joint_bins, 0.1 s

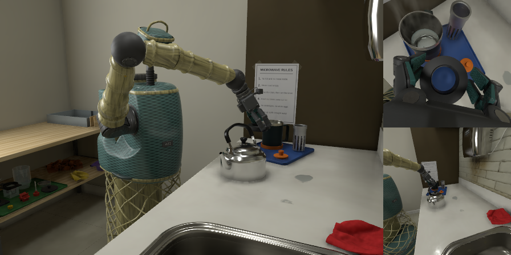R joints 130 14 76 114 -77 -47 -138, 567 257 133, 28 46 -84, 86 -52 0, 96. Torso joints 475. Camera 1461 -789 407, -79 58 -21, 60 80 0

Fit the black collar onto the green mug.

131 122 129 122 130 126 134 197 129
